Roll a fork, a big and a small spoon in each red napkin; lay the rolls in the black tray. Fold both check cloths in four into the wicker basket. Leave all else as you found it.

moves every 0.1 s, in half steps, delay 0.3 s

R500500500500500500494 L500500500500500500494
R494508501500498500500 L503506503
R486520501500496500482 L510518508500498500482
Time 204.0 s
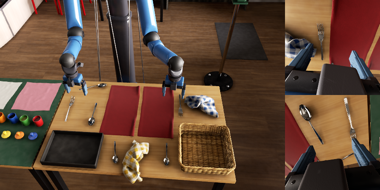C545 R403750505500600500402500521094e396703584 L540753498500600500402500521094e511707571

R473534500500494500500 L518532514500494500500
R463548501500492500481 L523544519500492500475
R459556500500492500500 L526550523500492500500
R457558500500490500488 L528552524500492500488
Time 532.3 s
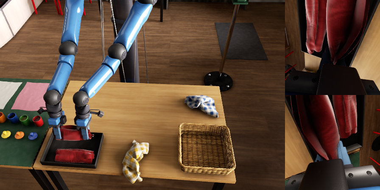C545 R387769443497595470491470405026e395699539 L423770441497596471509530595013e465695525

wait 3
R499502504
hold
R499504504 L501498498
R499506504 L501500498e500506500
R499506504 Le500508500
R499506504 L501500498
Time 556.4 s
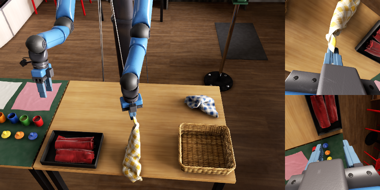C545 R389699453497596471490470405051e396667546 L486732443500600500403500476003e497665522

R501498504 L499496502500502500500
R501504514501502496500 L496488509495510497500
R502512526502504489500 L494478516491520496500
R502520541502506483500 L492468527486532493500
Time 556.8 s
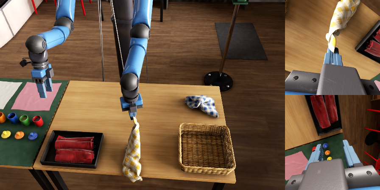C545 R389699453497596471490470405051e396667546 L486732443500600500403500477003e497666522

R502526553505508478500 L488458534483540490500
R503528557507510476500 L485452539483544490500
R503528557506510474497 L487450538481544490500
R505528554506508474500 L486454536481544490500
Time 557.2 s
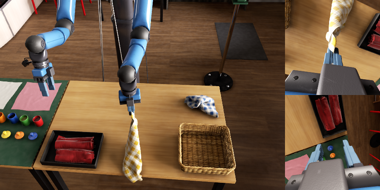C545 R389703459506596472484473405051e395672550 L484726447503600491400503495003e496674529

R505528554507508476500 L486456534481544490500
R507528554507510476500 L486454534483544490500
R505528554507510476500 L486454534483544490500
R503528555505508476500 L484452535481544490500
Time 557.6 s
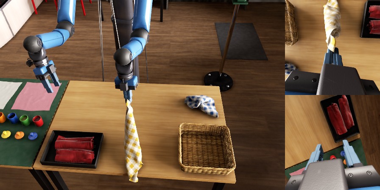C545 R390709472522594475473481406051e391680559 L481716455505597475405512528003e495684542

R505528554505508476500 L482452537481544488500
R507528554505510476500 L482454537482544486500
R508528551503508477500 L482458535484542483500
R512532549498506476500 L481460533482540478500
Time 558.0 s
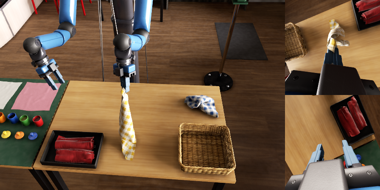C545 R392716484538589476463491407048e390687570 L478705463501592460420525555003e496690552

R517534543494506477500 L481462531481538474500
R520536540492506477500 L479464532483536471500
R522536540490504476500 L479464534483534471500
R522534540488504476500 L479464534483534471500
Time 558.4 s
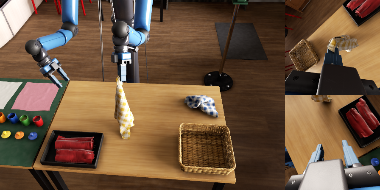C545 R395724496554580472456498410048e390694586 L474695472499584446450547573003e496695563

R522534540488506476500 L479464532482534469500
R524536540488506476500 L479464532482534469500
R524536540487504479500 L477464532482534469500
R521534538487504479500 L476464530482534469500
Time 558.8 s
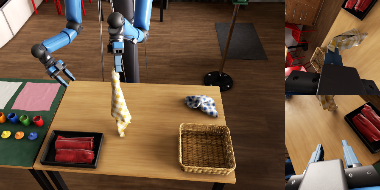C545 R399731504564568465453499412048e393698596 L470688478501577436479563575003e495696568

R521534538488506476500 L477466532482534469500
R520536540488506476500 L477464532482534469500
R520534540489504478500 L477464532483534471500
R519530535489504480500 L478468530486530475500
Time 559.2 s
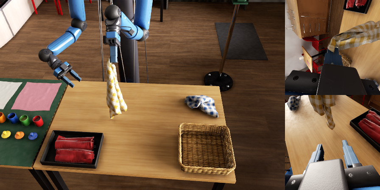C545 R405740513574549455449499414048e398700610 L464679487499565424518575564003e496698577

R517524527492504483500 L483474523487524479500
R511518520493502489500 L487482515490518484500
R506512515496502493500 L490488511493512489500
R504506507 L495494505497506495500
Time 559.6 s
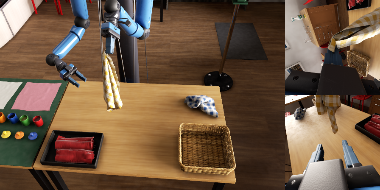C545 R409746520579535449446499416048e401700615 L460672493494557418544575549003e497699581

R502502501500500498500
hold
hold
hold
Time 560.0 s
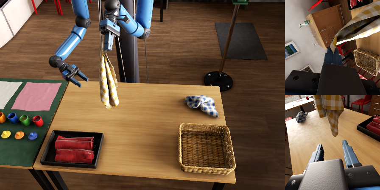C545 R411748523580530447445500417048e402700618 L458670495492554416552574542003e498699583

hold
hold
hold
hold
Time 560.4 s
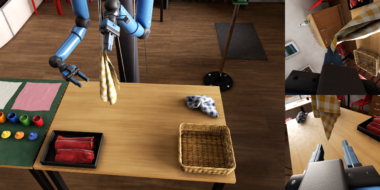C545 R411748523580529447445500417048e402700617 L458670495492554416552574542003e498699583

hold
hold
hold
hold
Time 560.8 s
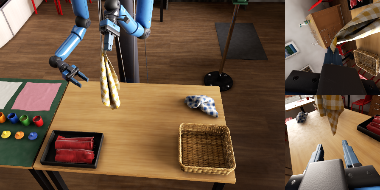C545 R411748523580529447445500417048e402700617 L458670495492554416552574542003e498699583

hold
hold
hold
hold
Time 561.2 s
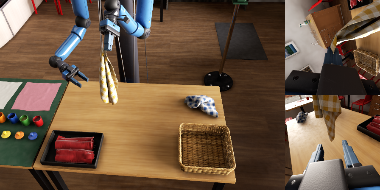C545 R411748523580529447445500417048e402700617 L458670495492554416552574542003e498699583

hold
hold
hold
hold
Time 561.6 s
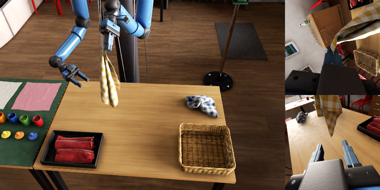C545 R411748523580529447445500417048e402700617 L458670495492554416552574542003e498699583

hold
hold
hold
hold
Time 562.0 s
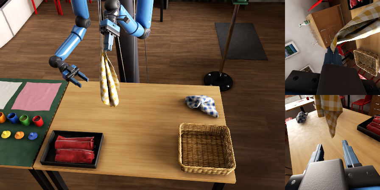C545 R411748523580529447445500417048e402700617 L458670495492554416552574542003e498699583

hold
hold
hold
hold
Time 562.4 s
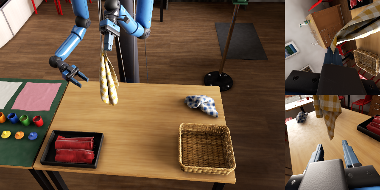C545 R411748523580529447445500417048e402700617 L458670495492554416552574542003e498699583

hold
hold
hold
hold
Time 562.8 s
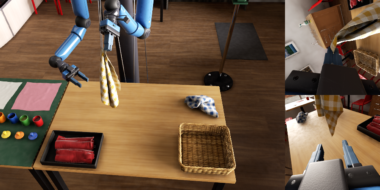C545 R411748523580529447445500417048e402700617 L458670495492554416552574542003e498699583

hold
hold
hold
hold
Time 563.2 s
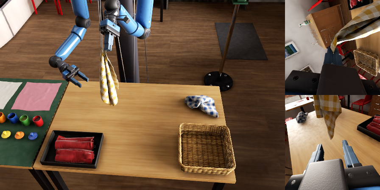C545 R411748523580529447445500417048e402700617 L458670495492554416552574542003e498699583

hold
hold
hold
hold
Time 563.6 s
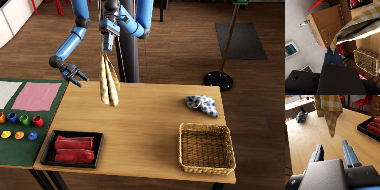C545 R411748523580529447445500417048e402700617 L458670495492554416552574542003e498699583

hold
hold
hold
hold
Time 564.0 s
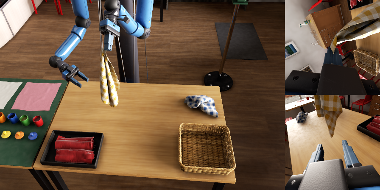C545 R411748523580529447445500417048e402700617 L458670495492554416552574542003e498699583

hold
hold
hold
hold
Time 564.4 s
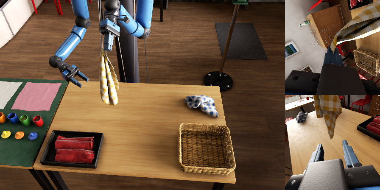C545 R411748523580529447445500417048e402700617 L458670495492554416552574542003e498699583

hold
hold
hold
hold
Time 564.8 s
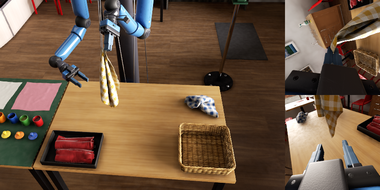C545 R411748523580529447445500417048e402700617 L458670495492554416552574542003e498699583

hold
hold
hold
hold
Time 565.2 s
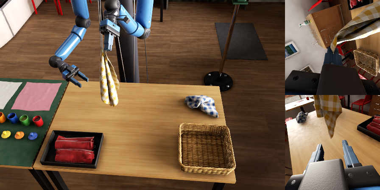C545 R411748523580529447445500417048e402700617 L458670495492554416552574542003e498699583

R505498495502504501500 L500498498500498500500
R512496489505510505500 L497498495500492500500
R519496483506516507500 L495498489500488500500
R522496478508522508500 L495498487500486498500
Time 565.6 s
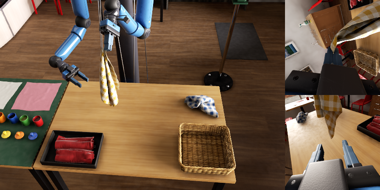C545 R411748523579530447444500417048e402700617 L458670495492554416552574543003e498699583

R522494478510524508500 L493500487500484500500
R522492478510524508500 L493498487500484500500
R523492478508524508500 L495498487500484500500
R523492478508522508500 L495498487500484500500
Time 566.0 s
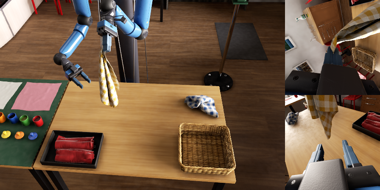C545 R415747518568538438432502427048e405700625 L457670492501554416547574548003e493698579

R522494478510522508500 L492498485500484500500
R522494478510524508500 L493500487500482500500
R522494478508524508500 L495498487500482500500
R522492478506524507500 L495498487500484500500
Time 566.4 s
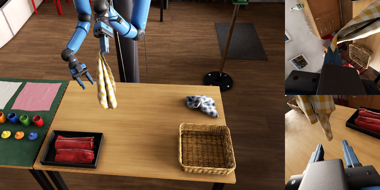C545 R420746513556546431421502438048e405699629 L456670489511554417541574553003e489697576

R523488478503526505500 L493498487500484500500
R523484478499526504500 L493498487500484500500
R520484479494526501500 L493500487500484500500
R517482477492526500500 L493500487500484500500
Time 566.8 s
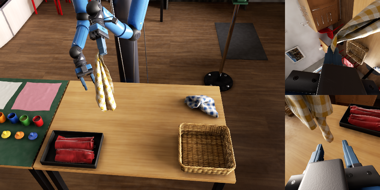C545 R425744507537553424410500457048e401699631 L454670486523554419533574559003e483694571

R518482479489524498500 L493498487500484500500
R516482482487522499500 L493498487500484500500
R515482484485522497500 L495498489500482500500
R515480484483522498500 L495498489500482500500
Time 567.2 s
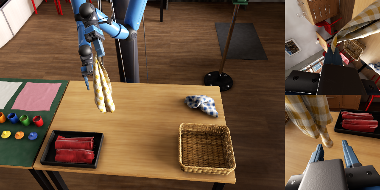C545 R429740503523550416404497473048e399699630 L453670483532554422527574562003e479692568

R514478482483522498500 L493498487500484502500
R512480483483522498500 L493498487500484502500
R513480485483520498500 L493500489500484500500
R513478485483520498500 L493500489500484500500
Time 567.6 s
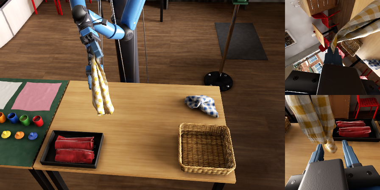C545 R433736499507538408400496491048e398700625 L451669480543554428517574565003e472688563

R513478485483522498500 L493498487500484500500
R513480485485522497500 L493498489500484500500
R511482487487518497500 L494498491500486500500
R510484489487514499500 L496498493500488500500
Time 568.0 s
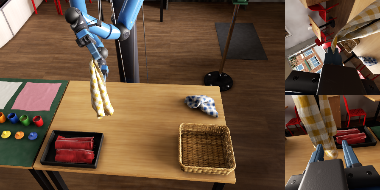C545 R436731495492525404400497508048e400700619 L449669477552554434509574567003e468684559

R507488494489512498500 L497498495500490500500
R505492497494508499500 L497498497500494500500
R504496499
hold
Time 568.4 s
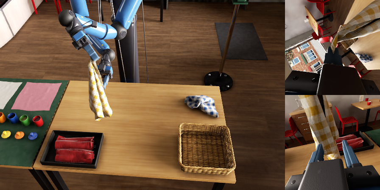C545 R438728493481517403402499519048e403700614 L448669476558554439503574567003e465682556

hold
hold
hold
hold
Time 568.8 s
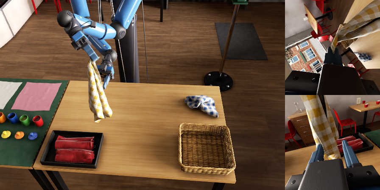C545 R439727492479515403402500521048e405700612 L448669475559554440502574567003e464681555

hold
hold
hold
hold
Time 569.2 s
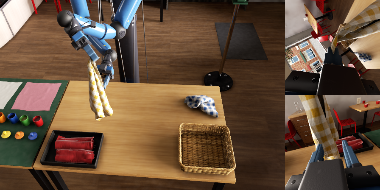C545 R439727492479515403402500521048e405700612 L448669475559554440502574567003e464681555

hold
hold
hold
hold
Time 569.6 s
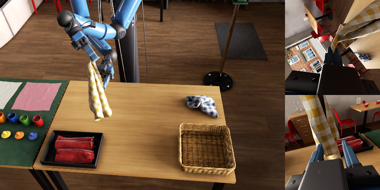C545 R439727492479515403402500521048e405700612 L448669475559554439502574567003e464681555

hold
hold
hold
hold
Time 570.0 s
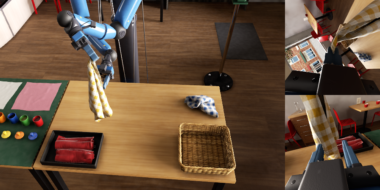C545 R439727492479515403402500521048e405700612 L448669475559554439502574567003e464681555

hold
hold
hold
hold
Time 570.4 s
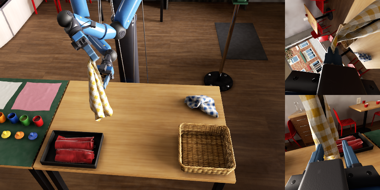C545 R439727492479515403402500521048e405700612 L448669475559554439502574567003e464681555

hold
hold
R500500500500502500497
R504506499500506500500
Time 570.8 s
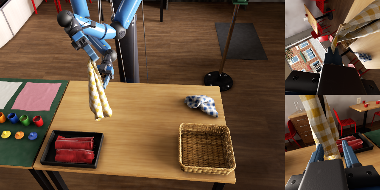C545 R439727492479515403402500521048e405700612 L448669475559554439502574567003e464681555

R510512498500510500500
R514520497500514498500
R518526496500520498496
R520528497500522500500
R522528497500522500500
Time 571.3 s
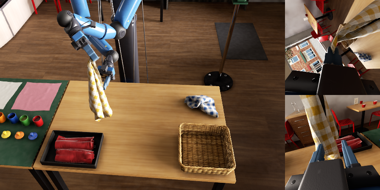C545 R440729492474515405404500527045e408700608 L448669475559554439502574567003e464681555

R518524498500518500500
R514518499500516500500
R510512500500512500500
R506506499500506500497
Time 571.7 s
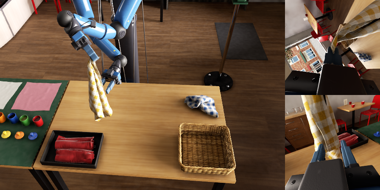C545 R444736491459515410409501542041e419697597 L448669475559554440502574567003e464681555

hold
hold
R499500502
hold
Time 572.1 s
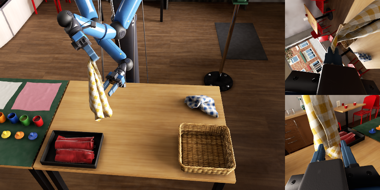C545 R446738491452514413412500548041e424694593 L448669475559554440502574567003e464681555

hold
hold
hold
hold
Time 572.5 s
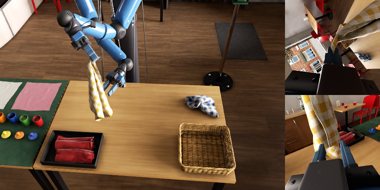C545 R446738491452514413412500548038e424695593 L448669475559554439502574567003e464681555

hold
R496500493
R492502483
R486504475
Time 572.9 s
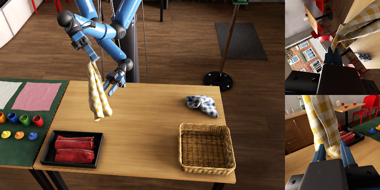C545 R446738491452514413412500548038e424695593 L448669475559554440502574567003e464681555

R482506467
R482506469
R486504475
R489504482
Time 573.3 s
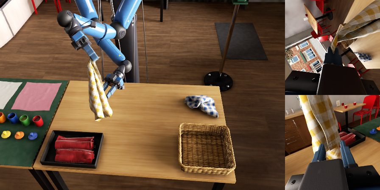C545 R443739487452514413412500548038e424694591 L448669475559554439502574567003e464681555

R494502491500500500480
R495500497
R496498501500500500461
R497500503
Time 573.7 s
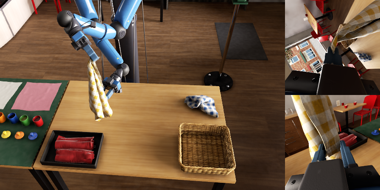C545 R440740481452514413412500548038e425692587 L448669475559554440502574567003e464681555

R497500503
hold
hold
hold
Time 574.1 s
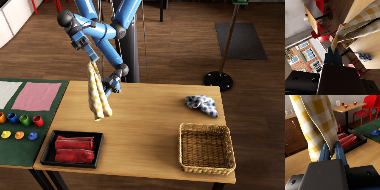C545 R439740482452514413412500548006e424693587 L448669475559554439502574567003e464681555

hold
R498500500
hold
hold
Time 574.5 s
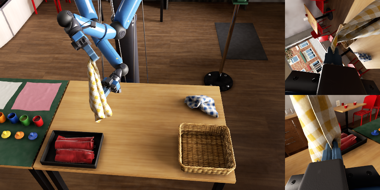C545 R439740482452514413412500548005e424693587 L448669475559554439502574567003e464681555

hold
hold
hold
hold
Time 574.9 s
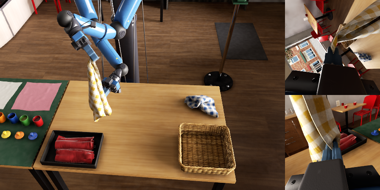C545 R439740482452514413412500548005e424693588 L448669475559554439502574567003e464681555

hold
hold
hold
hold
